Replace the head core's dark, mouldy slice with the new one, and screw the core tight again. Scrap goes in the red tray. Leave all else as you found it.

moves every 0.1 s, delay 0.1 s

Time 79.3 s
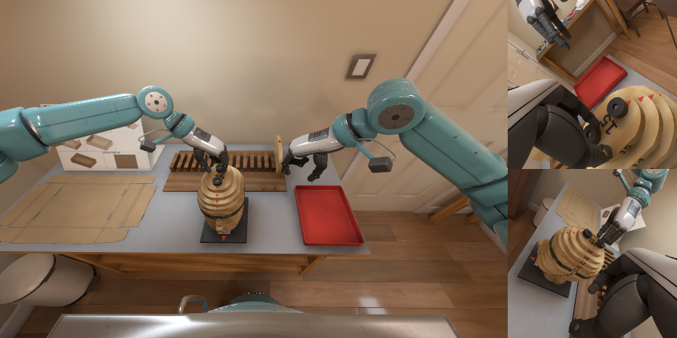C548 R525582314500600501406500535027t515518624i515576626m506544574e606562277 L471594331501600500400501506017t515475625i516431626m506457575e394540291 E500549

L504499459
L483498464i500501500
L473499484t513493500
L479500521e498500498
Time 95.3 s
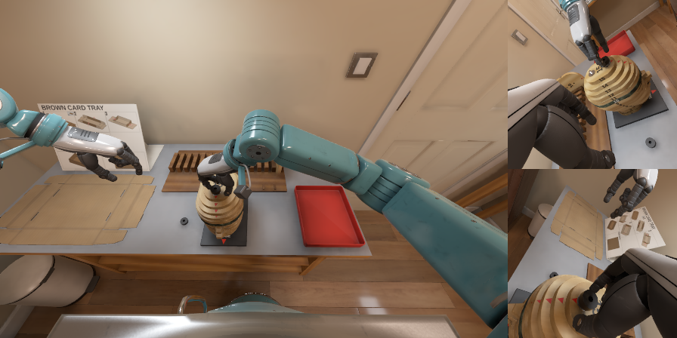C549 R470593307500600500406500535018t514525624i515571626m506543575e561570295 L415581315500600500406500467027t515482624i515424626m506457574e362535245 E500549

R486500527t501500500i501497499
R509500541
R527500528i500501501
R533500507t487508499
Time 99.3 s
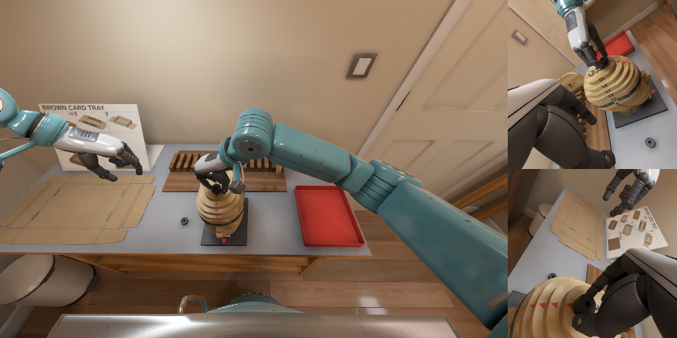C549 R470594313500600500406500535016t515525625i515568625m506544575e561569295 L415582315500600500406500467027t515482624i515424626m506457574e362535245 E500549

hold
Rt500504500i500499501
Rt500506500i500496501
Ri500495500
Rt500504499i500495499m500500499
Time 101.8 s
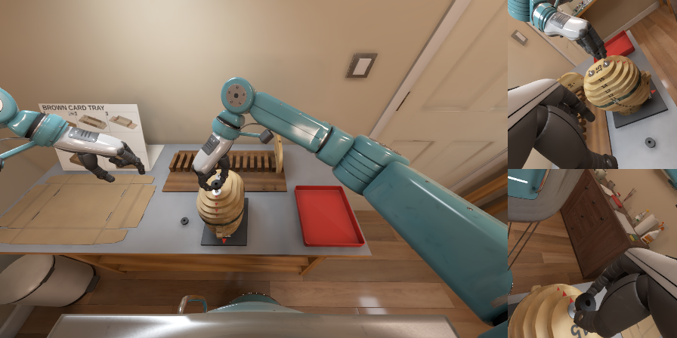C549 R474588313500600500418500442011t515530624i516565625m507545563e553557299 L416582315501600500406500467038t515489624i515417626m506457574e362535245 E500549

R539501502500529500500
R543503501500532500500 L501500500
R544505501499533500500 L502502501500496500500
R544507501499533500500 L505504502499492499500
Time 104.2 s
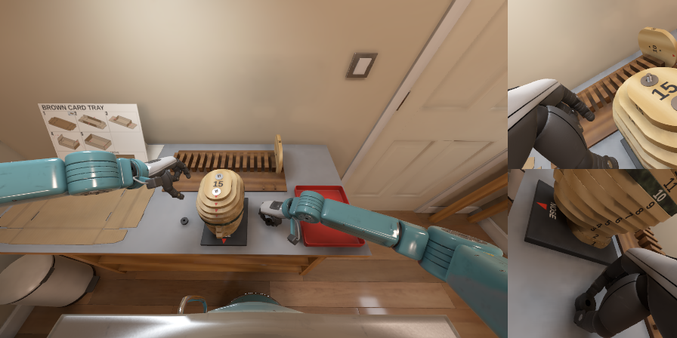C549 R510651314500600500418500558011t515530624i516565625m507545563e594589267 L446602320529596501498502400038t515490624i515417626m506457574e367540260 E500549

L507504500
hold
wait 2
Rt501507498i501493498
Rt499500500i500499500
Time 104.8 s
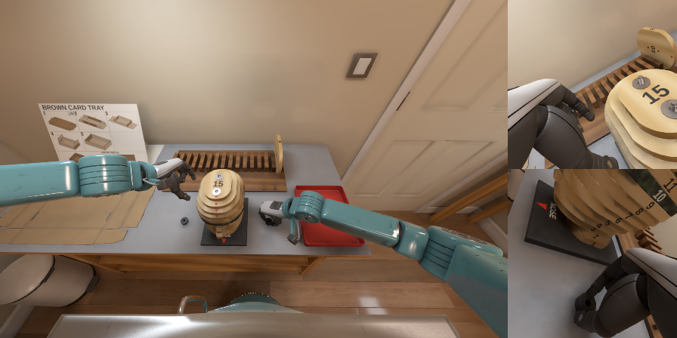C549 R510651314500600500418500558011t515529624i516566625m507545563e594589268 L449603320530595501499501400038t515490624i515417626m506457574e369541264 E500549

Rt500499500i500501500
Rt500499500i500501500
Rt500498500i500502500
Rt500498500i500502500
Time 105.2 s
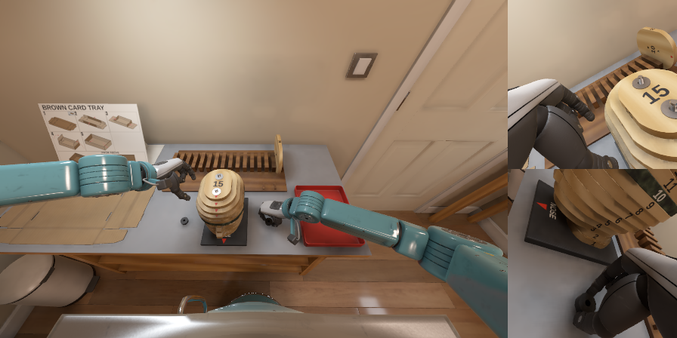C549 R510650314500600500418500558015t515527624i516568625m507545563e594589268 L449603320530595501499501400038t515490624i515417626m506457574e369541264 E500549

Rt500491500i500509500m500499504
Rt500486500i500514500m500498507
Rt500486500i499512500m500498507
Rm500500506
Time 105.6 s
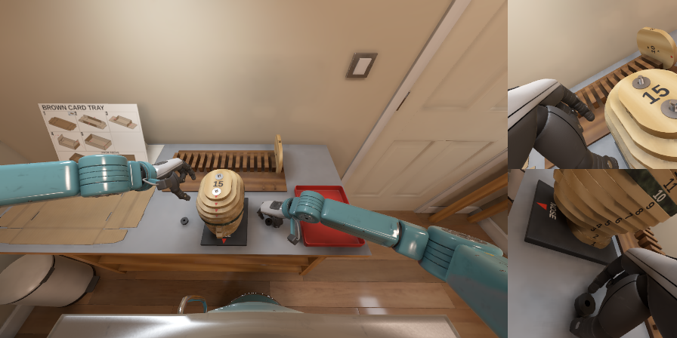C549 R510650314500600500418500558032t515514624i515581625m507543569e594589268 L449603320530595501499501400038t515490624i515417626m506457574e369541264 E500549

Rm500501505
Ri500501500
hold
hold
R500495500
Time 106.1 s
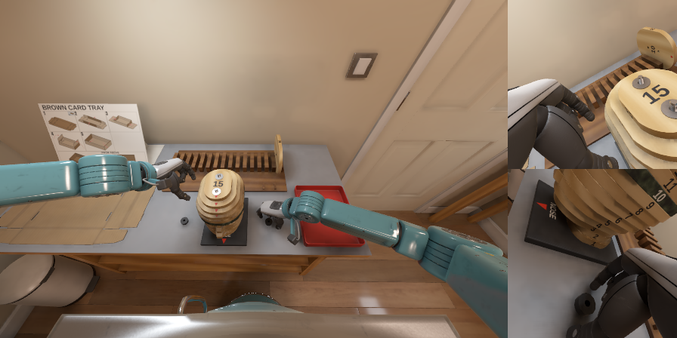C549 R510650314500600500418500558038t515510624i515583625m507544574e594589268 L449603320530595501499501400038t515490624i515417626m506457574e369541264 E500549

R500485500
R500474501500501500500
R500467501500503500500
R498462502499507502500
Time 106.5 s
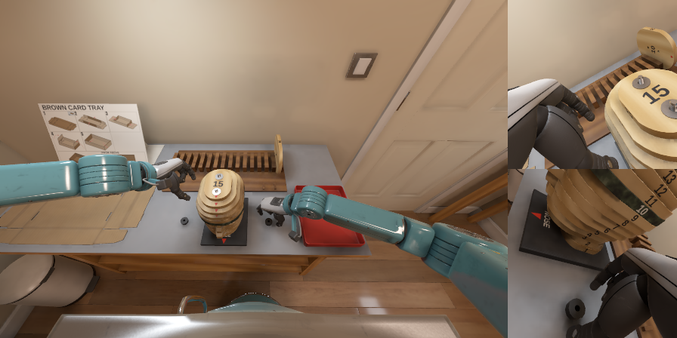C549 R510643314500600500419500559038t515510624i515583625m507544574e595587268 L449603320530595501499501400038t515490624i515417626m506457574e369541264 E500549

R496459504498513504500
R496460505498519505500
R495464505498522506500
R494467505497522507500
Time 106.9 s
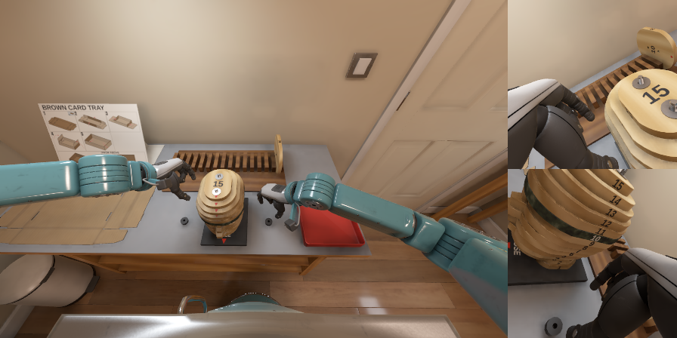C549 R509624316492600498437496577038t515510624i515583625m507544574e595586270 L449603320530595501499501400038t515490624i515417626m506457574e369541264 E500549

R493468505497522507500
R492470505497522506500e485502509
R489473504497522506500
R486476504498522506500
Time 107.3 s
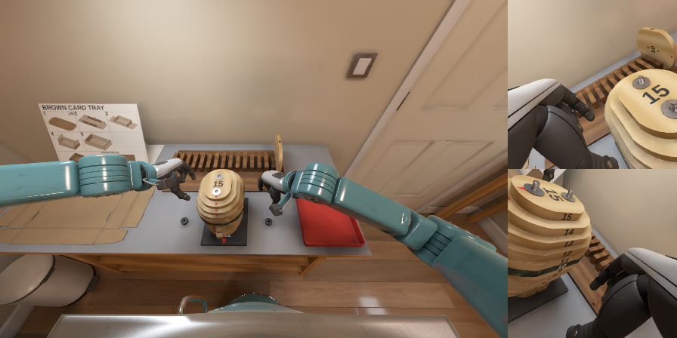C549 R505613318483599498461495592038t515510624i515583625m507544574e591587272 L449603320530595501499501400038t515490624i515417626m506457574e369541264 E500549

R483481503498521506500
R481485502498520506500
R481490501498517505500
R483493500498514504500
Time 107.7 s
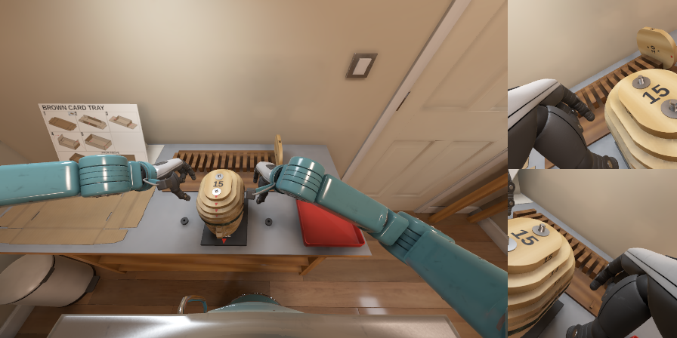C549 R497605319473596501494497600038t515510624i515583625m507544574e576591276 L449603320530595501499501400038t515490624i515417626m506457574e369541264 E500549

R485496500498511503500
R490498500499507502500
R495499500
R499500500500501500500
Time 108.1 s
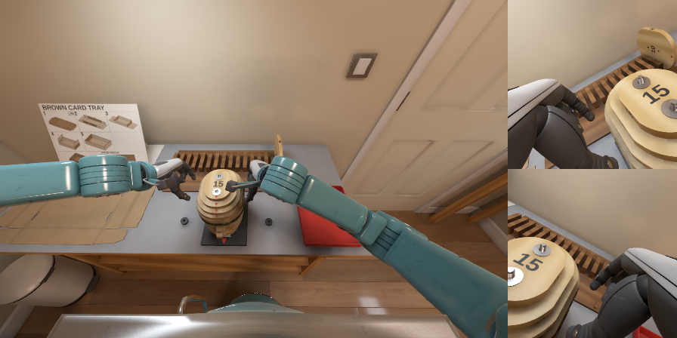C549 R492603319470595503505499600038t515510624i515583625m507544574e569592277 L449603320530595501499501400038t515490624i515417626m506457574e370541264 E500549

hold
hold
R500508500501498500500 L500508499500498500500
R501517500502497500500 L500517498500496500500
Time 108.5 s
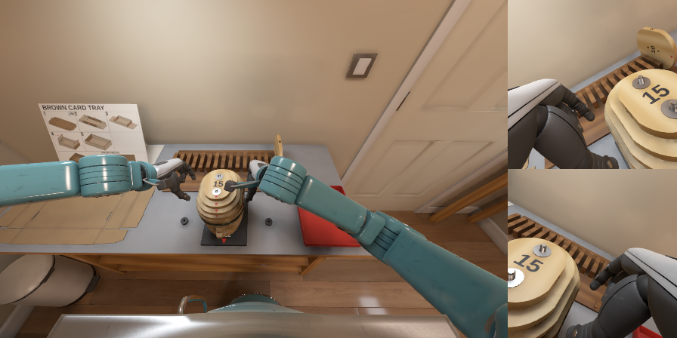C549 R492605319470595503505498600038t515510624i515583625m507544574e569593277 L449604320530595501500501400038t515490624i515417626m506457574e370542264 E500549

R501524500e510505491 L500525499
R500526500 L500526500
R498521501 L502521500
R496513500 L505513500
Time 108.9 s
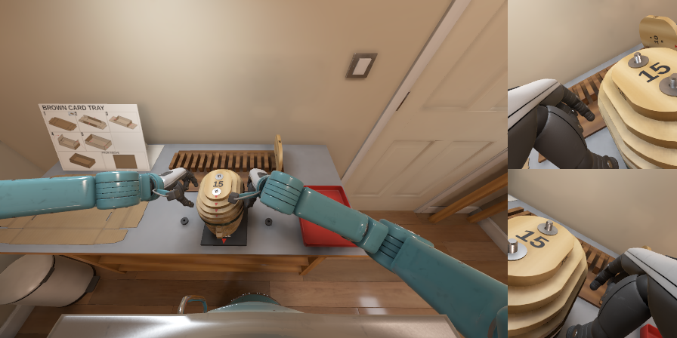C549 R492614319470595504503497600038t515510624i515583625m507544574e572595273 L449614320530595502502501400038t515490624i515417626m506457574e371547266 E500549

R494506500 L506506500
R494502500 L505501500
R495500500 L504500499
R495499499 L505500499
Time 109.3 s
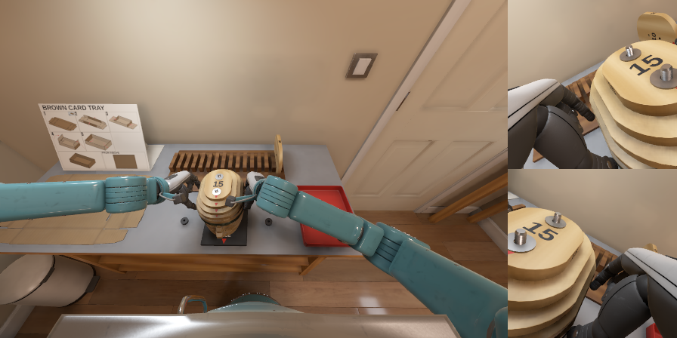C549 R490616319470595504503497600038t513510624i515583625m507544574e571596273 L451616320530595502503501400038t513490624i515417626m506457574e372548267 E500549

R495500499 L506500499
R494500499t504500500 L506500499t504500501
R494500498 L506500498t506500501i501500500
R493500498t507499501i502500500 L507500498t507500501
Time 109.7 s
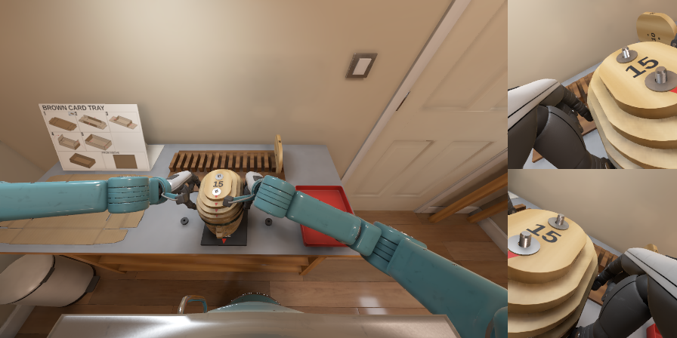C549 R489616319471596504504497600038t511511624i514583625m507544574e569596273 L452616320529596502503501400038t510490624i514416625m506457574e373548268 E500549

Rt508499501 Lt508501501i502501500
Rt509499501 Lt510501501
Rt510499501i503500501 Lt511501500i503501500
Rt511499501 Lt512501500
Rt512499501i504499501 L507500499501500499500t513501500i504501500
R491500499500501501500t513499500 L509500499501499499500t514501500i504502500
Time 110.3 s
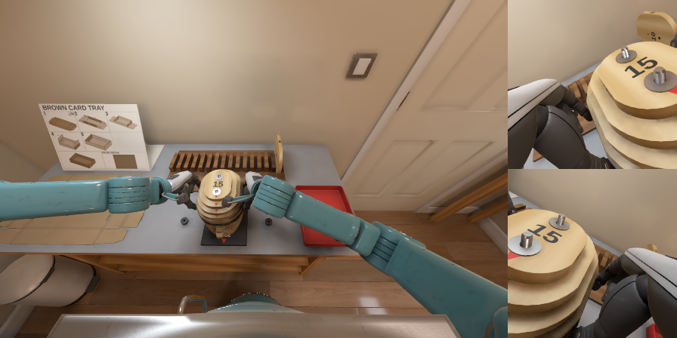C549 R489616319471596504504497600038t511511624i514584625m507544574e569596273 L452616320529596502503501400038t511489624i514416625m506457574e373548269 E500549

R489499499500503501500t507499500i502499500 L511499499500498499500e505500509
R489496498t505500500m500500499 L511496498t515501501e505498508
R490492498i501499500 L510492498t517501501i503501501
R492486498t508500501 L510486499t518500501
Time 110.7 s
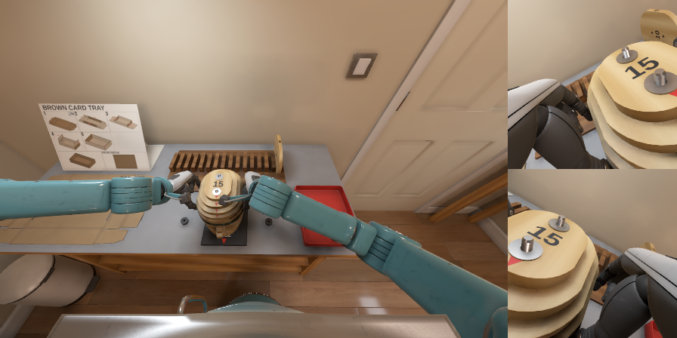C549 R489616319473596504507498600038t506511623i513584625m507544574e567596273 L452616320527596502506501400039t510490624i515416625m506457574e374548270 E500549

R492481498 L510481499t519500500
R492477498 L511477498t520500500
R492474498 L511473499
R493469498e490490514 L511469499t521500500
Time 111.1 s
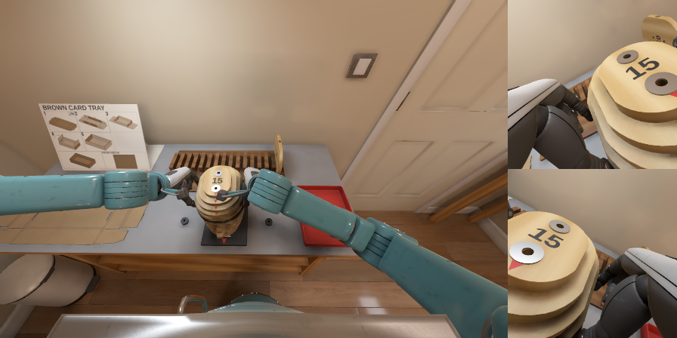C549 R489610319473596505508497600038t505511623i513584625m507544573e565595275 L452610320527596503506501400039t510490624i515417625m506457574e373546269 E500549

R493466498e492482520 L511466499t522500500i504501501
R493462498e495473526 L511462498t523499500
R494459498e498467528 L513459499
R502460498e506465526 L520461499t515500500i502501500
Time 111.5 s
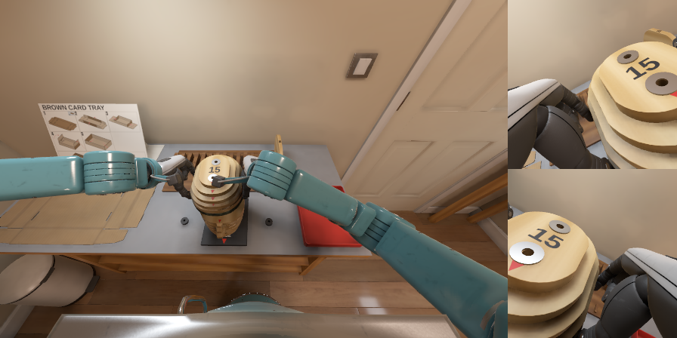C549 R489595319472596505508497600038t505511623i513584625m507544573e564584286 L452595320527596503506501400039t511491624i515417626m506457574e372538268 E500549

R512466498e513472518 L531466499t507500500i501501500m500500499
R525478498e524486505 L543478499t505500500e526486534
R534490498e534497493 L551490500t505499500e536490542
R538497498e540501487 L554497500m500500499e542494543
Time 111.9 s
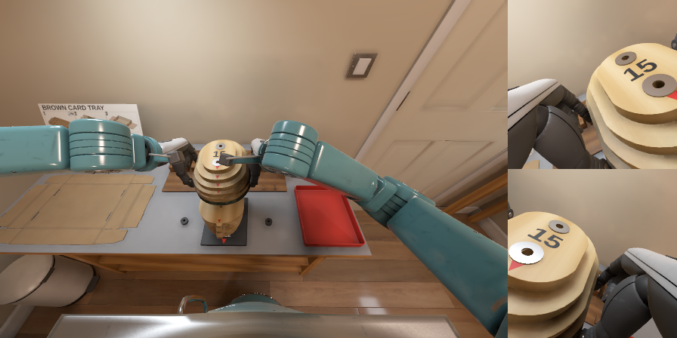C549 R498585319472596505508497600038t505512623i512585625m507544573e575577288 L462584320528596503507501400038t508490624i513417626m506457573e381533279 E500549

R540498499 L555498499e546497540
R540498499 L555497499501502498500e547497535
R540498499 L555497499
R540499498 L555499499
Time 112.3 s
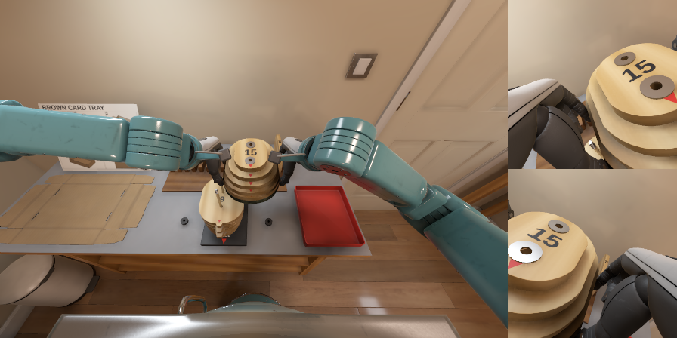C549 R515585320472596505508497600038t505512624i512585625m507544573e589577282 L479585320528596503507501400038t507489623i513416625m506457573e394532290 E500549

R540501498 L555501499
R539504499 L554503499e551503519
R538508499 L554507499e551504515
R537513498e532494460 L552512499e549508511
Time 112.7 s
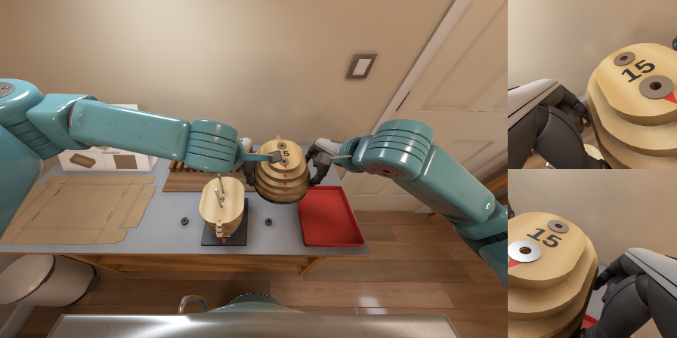C549 R535586320472596505508497600038t506512624i512585625m507544573e607574268 L499586320528596503507501400038t507489623i513416625m506457573e414533300 E500549

R535517498e529491458 L550516499e547512508
R532522498 L548521499e545516504
R530525499501499501500 L546524499e542518501
R527529498 L543528498e539520499
